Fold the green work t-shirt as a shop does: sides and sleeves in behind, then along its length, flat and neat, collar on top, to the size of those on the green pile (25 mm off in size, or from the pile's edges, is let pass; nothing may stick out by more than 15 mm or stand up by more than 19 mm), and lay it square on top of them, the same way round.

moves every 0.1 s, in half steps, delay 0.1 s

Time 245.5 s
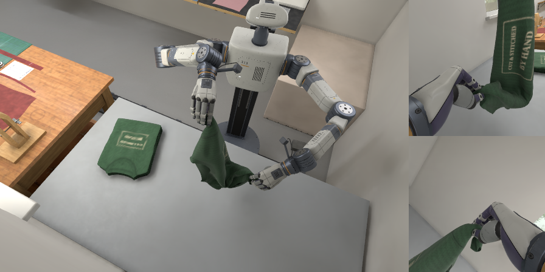C557 R510670376494582443493442419001t514536625i521552626m503553627r487548622l472549609e466687476 L563747358455588517574526562001t517466624i522449626m502451627r488453622l472451609e660717422

R500464500e500466500 Le502482500
R500464502e500464500 Le502482500
R500460500e500460500 Le502480500
R500458500e500458500 Le500480500
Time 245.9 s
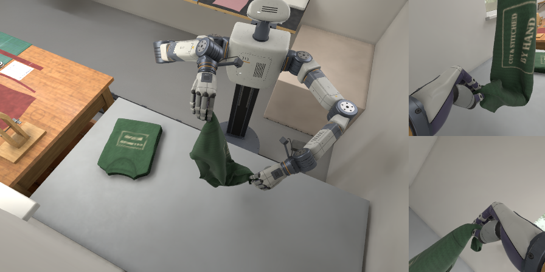C557 R510663376494582443493442419001t514536625i521552626m503553627r487548622l472549609e466680476 L563747358455588517574526562001t517466624i522449626m502451627r488453622l472451609e660713422

R500456500e500458500 Le500480500
R500454502e502456500 Le500480500
R502454502e504458498 Le500482500
R500450500e504456498 Le498482502
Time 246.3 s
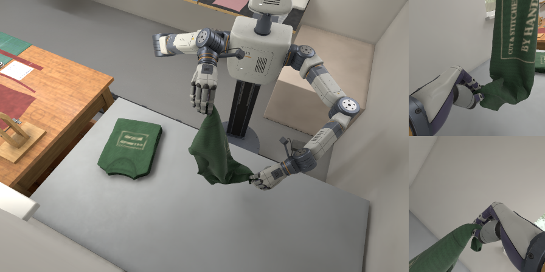C557 R510654376494582443493442419001t514536625i521552626m503553627r487548622l472549609e466671476 L563747358455588517574526562001t517466624i522449626m502451627r488453622l472451609e660709422

R500452500e502456498 Le498480502
R500454500e500456500 Le498480502
R500456502e500456500 Le498480502
R500458502e500456500 Le496480502
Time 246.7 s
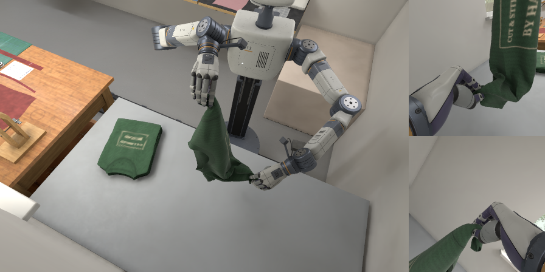C557 R510644376494582443493442419001t514536625i521552626m503553627r487548622l472549609e466662476 L563747358455588517574526562001t517466624i522449626m502451627r488453622l472451609e659705422

R500458502e500458500 Le496480502
R500460500e500458500 Le496482502
R500458500e500458500 Le494482502
R500456500e500458500 Le494482502
